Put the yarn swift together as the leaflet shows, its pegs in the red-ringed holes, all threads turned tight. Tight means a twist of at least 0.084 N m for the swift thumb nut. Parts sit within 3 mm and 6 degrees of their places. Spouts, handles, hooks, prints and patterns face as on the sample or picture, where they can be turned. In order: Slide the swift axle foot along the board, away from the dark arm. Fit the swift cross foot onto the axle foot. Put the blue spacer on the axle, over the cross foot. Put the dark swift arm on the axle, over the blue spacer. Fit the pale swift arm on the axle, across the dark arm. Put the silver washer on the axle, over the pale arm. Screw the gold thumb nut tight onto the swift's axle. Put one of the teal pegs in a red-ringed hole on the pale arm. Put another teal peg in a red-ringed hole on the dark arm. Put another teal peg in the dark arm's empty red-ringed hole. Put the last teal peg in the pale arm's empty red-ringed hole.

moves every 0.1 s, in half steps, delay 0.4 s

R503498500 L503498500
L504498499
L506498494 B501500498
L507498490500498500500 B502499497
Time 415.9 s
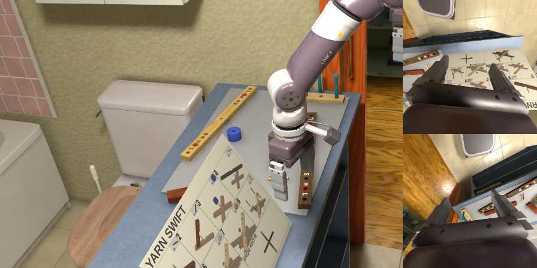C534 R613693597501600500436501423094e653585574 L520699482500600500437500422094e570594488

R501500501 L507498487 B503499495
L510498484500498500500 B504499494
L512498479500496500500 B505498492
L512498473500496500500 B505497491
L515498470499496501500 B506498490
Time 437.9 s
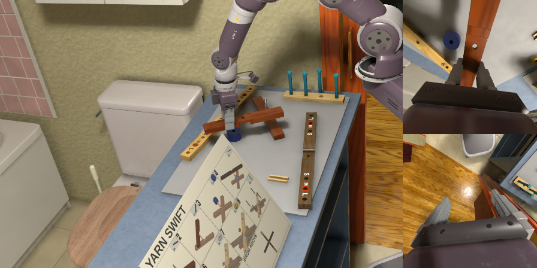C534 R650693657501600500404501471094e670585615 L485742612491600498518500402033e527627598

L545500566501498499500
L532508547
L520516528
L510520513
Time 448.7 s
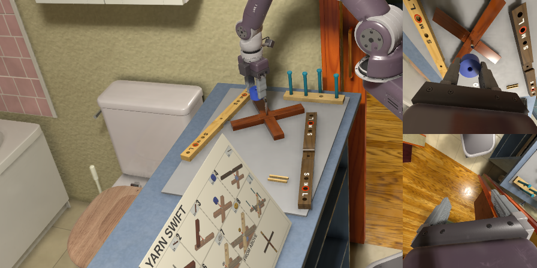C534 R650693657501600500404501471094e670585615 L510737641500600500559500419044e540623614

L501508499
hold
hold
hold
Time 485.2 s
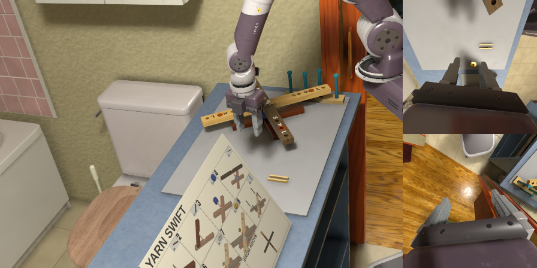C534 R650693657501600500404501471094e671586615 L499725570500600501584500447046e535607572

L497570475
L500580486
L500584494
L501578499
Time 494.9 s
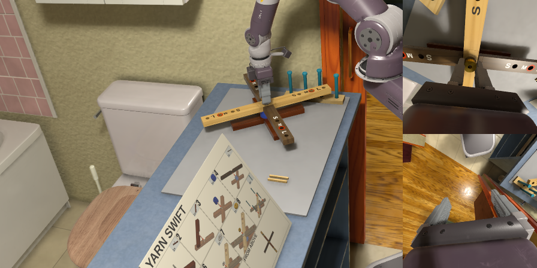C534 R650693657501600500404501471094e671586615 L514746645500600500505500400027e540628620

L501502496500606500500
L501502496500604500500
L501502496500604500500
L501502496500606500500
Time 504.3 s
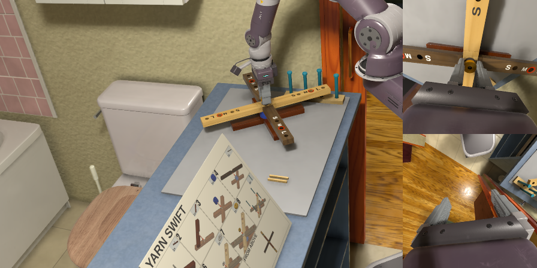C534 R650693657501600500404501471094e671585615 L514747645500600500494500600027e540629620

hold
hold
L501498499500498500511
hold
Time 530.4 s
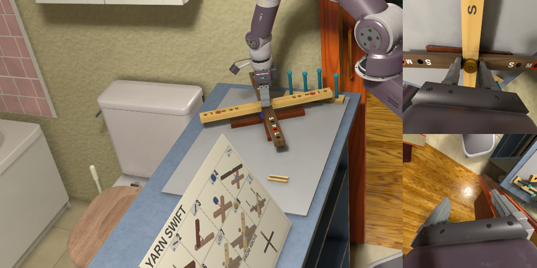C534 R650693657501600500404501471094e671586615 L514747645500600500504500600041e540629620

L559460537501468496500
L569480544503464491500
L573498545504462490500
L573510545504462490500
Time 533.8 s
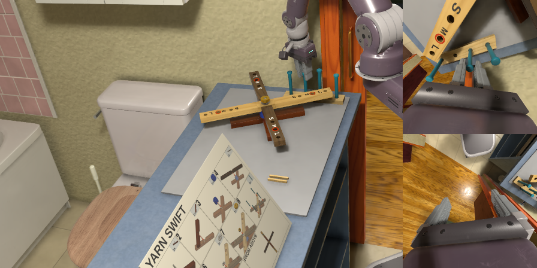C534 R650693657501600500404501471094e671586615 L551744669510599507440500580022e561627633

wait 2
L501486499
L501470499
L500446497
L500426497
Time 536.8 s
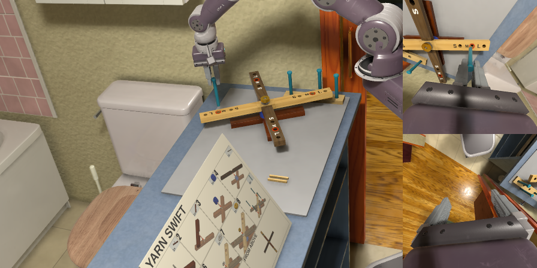C534 R650693657501600500404501471094e671586615 L476722640501599512400501506015e527626605

L503498497
hold
hold
hold
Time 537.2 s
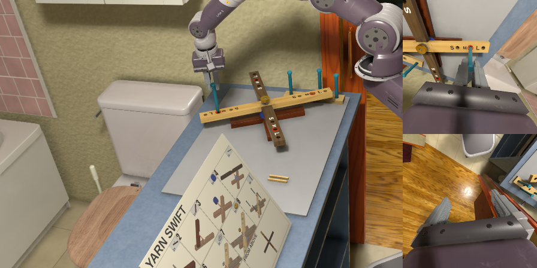C534 R650693657501600500404501471094e671586615 L475726640501599512400500506015e525630606

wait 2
L504502501
L503506503
L503510503
L503514500
L503516500
L504518499
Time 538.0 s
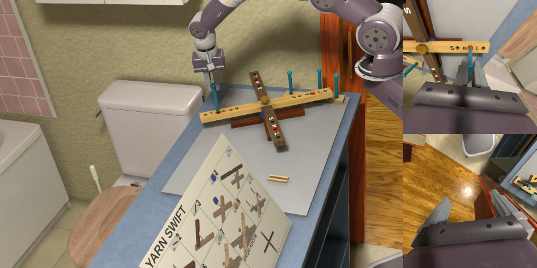C534 R650693657501600500404501471094e671586615 L475726640501599512400500506015e525630606

L504520499
L503524497
L504524499
L504524499
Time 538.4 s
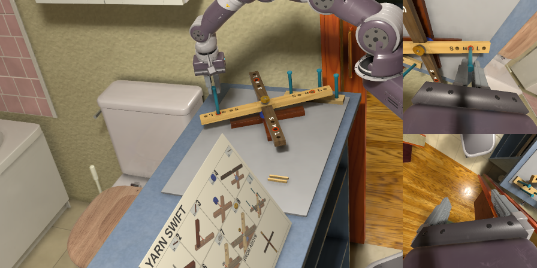C534 R650693657501600500404501471094e671586615 L475730641501599512400500506015e525632607

hold
hold
L504512499
hold
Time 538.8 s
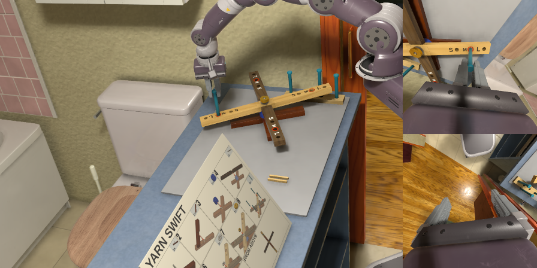C534 R650693657501600500404501471094e671586615 L475733641500599512400499506015e524635607

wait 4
L503506500499502499500
L503500503499504499500
L503492506500506500500
L503484508500506500500
L503482508500506500500
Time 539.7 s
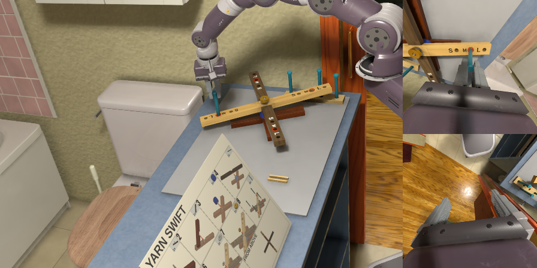C534 R650693657501600500404501471094e671586615 L475734641500599512400500506015e524635607

L501484504501504501516
hold
hold
hold
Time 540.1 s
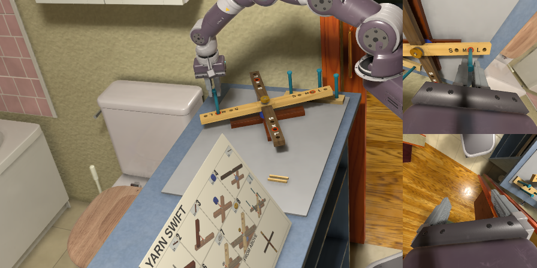C534 R649693657501600500404501471094e671586615 L475732642501599511401500510015e524635608

L503496500
L503486500
L503470500
L504446499
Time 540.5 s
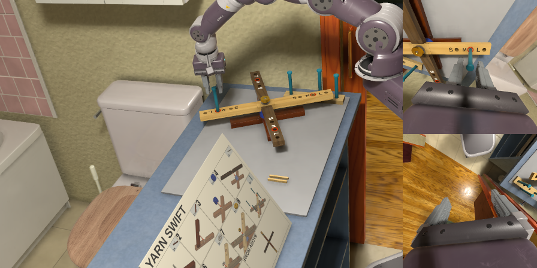C534 R650693657501600500404501471094e671586615 L475730643501599512401500512031e524634608

L506426500
L517418505499498499500
L533422512499496499505
L553436523500490500500
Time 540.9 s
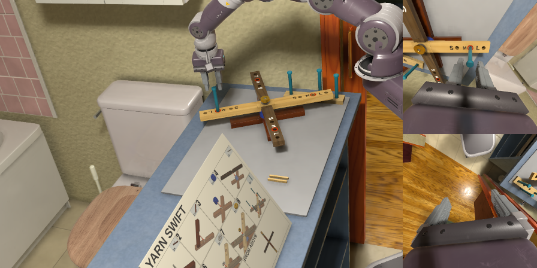C534 R650693657501600500404501471094e671586615 L475726643501599512401500512031e525632608

L571450533500482500506
L584466539499480499500
L590480542500480497500
L593494542501480499500
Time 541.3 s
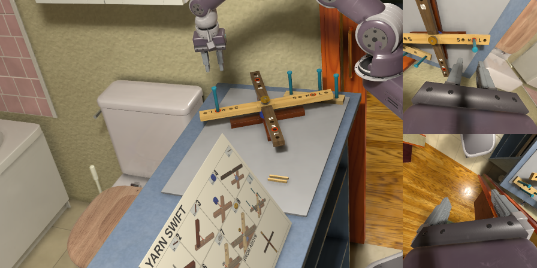C534 R650693657501600500404501471094e671586615 L479710645500599512400499509036e530621607

L593504542501480499500
L593510542500480500500
L594512543500480500500
L594516543500480500500
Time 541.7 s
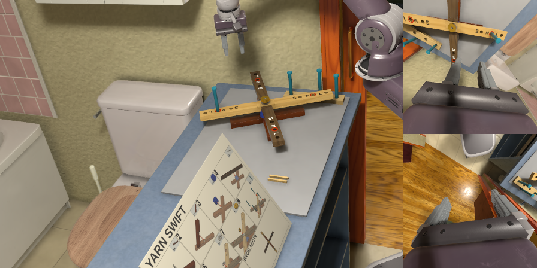C534 R650693657501600500404501471094e671586615 L497704654499599512400499494040e542611609

L591516543499480501500
L583524538500480500500
L571534533501482499500
Re500502500 L556546526501488499500e515518536
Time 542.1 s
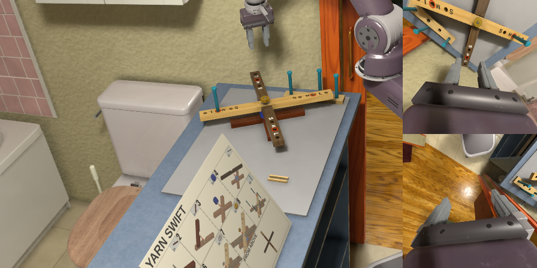C534 R650693657501600500404501471094e671586615 L517706664496599511402498479040e553607614

L540558516501494499500
L523570508
L510576504501500499500
L503568500
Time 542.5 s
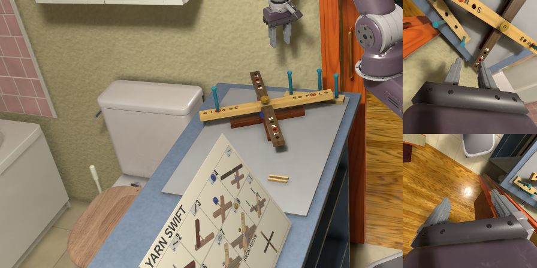C534 R650693657501600500404501471094e671586615 L533712672494599510406498465040e561608620

L501556499
L503538497501500499500
L503522497
L500508497503500500500
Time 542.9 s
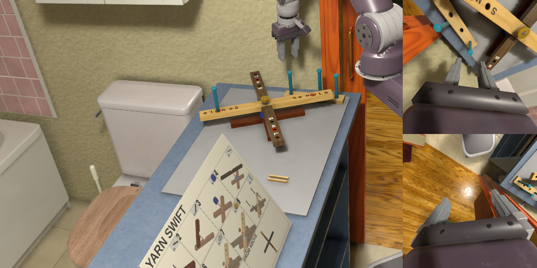C534 R650693657501600500404501471094e671586615 L538728675495599510407499464040e561616628

hold
hold
hold
hold
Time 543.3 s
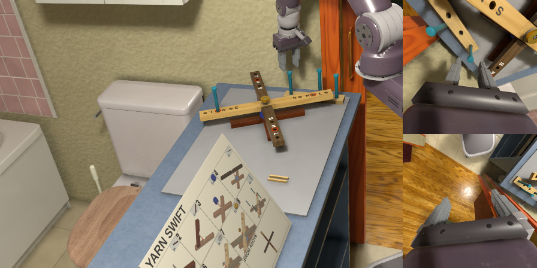C534 R650693657501600500404501471094e671586615 L538736674495599511407500464040e559622631

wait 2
L501508499
L500518500
L500528500499500499500
L501532499
L501526499
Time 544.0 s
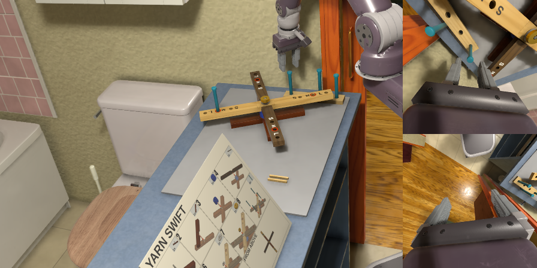C534 R650693657501600500404501471094e671586615 L538736674495599511407500464040e559622631

L503516497
L503506497
hold
hold
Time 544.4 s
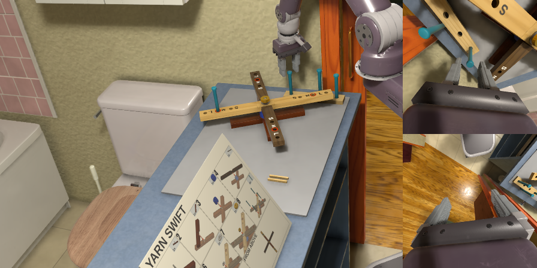C534 R650693657501600500404501471094e671586615 L538742675496599511407500464040e558627633

L501498499501500501483
hold
L501498499500500500500
hold
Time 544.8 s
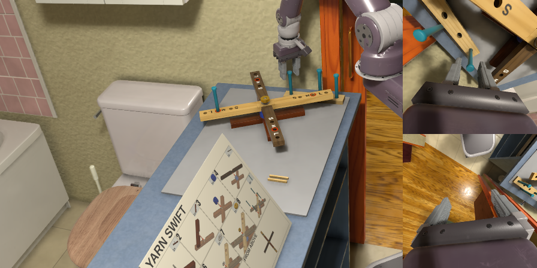C534 R650693657501600500404501471094e671586615 L538744675496599511407500464040e558629634

hold
L500498497500500500478
hold
hold
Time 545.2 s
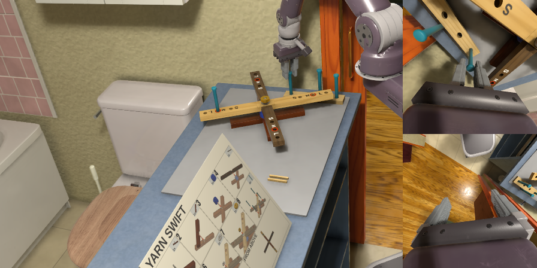C534 R650693657501600500404501471094e671586615 L538744675496599511407500464023e558629634

hold
L501486499
L501468499
L497444500
L489428503499500501500
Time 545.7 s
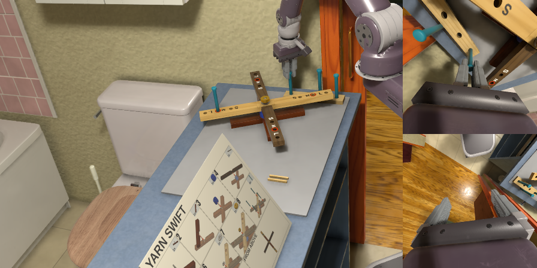C534 R650693657501600500404501471094e671586615 L538744675496599511407500464014e558629634

L472426509
L452438515499500501500
L431456525
L419472530499500501500
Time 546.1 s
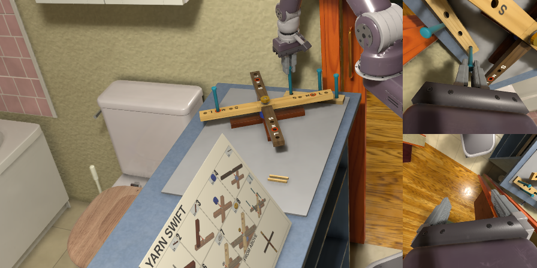C534 R650693657501600500404501471094e671586615 L537738675495599511407500464013e559624632

L418482527
L430488524
L451498517
L471508510503500500500
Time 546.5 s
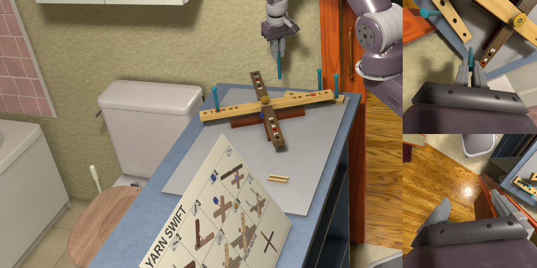C534 R650693657501600500404501471094e671586615 L527724678495599510407499464013e556619629

L487516504
L497516500503500500500
L503508500
L504502499
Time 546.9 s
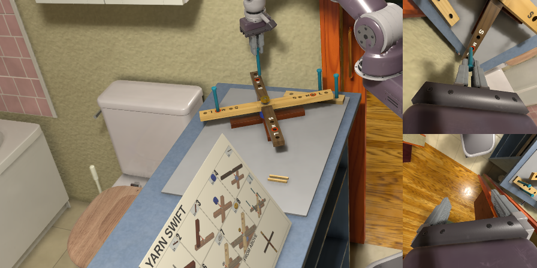C534 R650693657501600500404501471094e671586615 L512722684495599509407499464013e548627631

hold
hold
hold
hold
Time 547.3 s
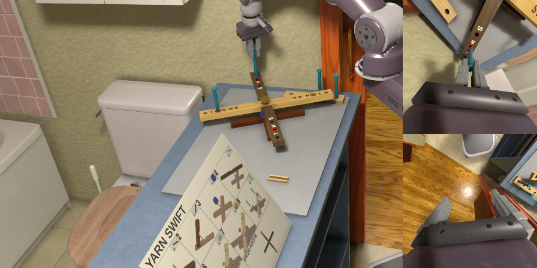C534 R650693657501600500404501471094e671586615 L510726685495599511407500464013e547630631

hold
L501504499
L503508497
L503512497
L503514497
L501516499
L501518499
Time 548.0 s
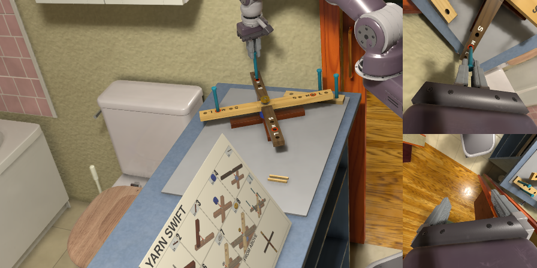C534 R650693657501600500404501471094e671586615 L510726685495599511407500464013e547630631

L503520497
L503524497
L503524497
L503522497
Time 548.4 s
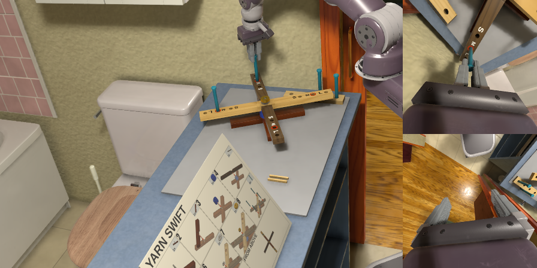C534 R650693657501600500404501471094e671586615 L510730685495599511407500464013e546632632

L500518497
hold
L501512496
hold
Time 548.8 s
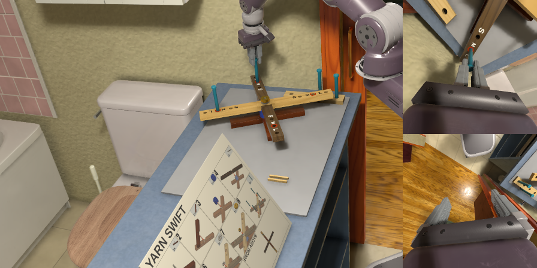C534 R650693657501600500404501471094e671586615 L510733685495599512407499464013e546635633

hold
hold
hold
hold
L503502497
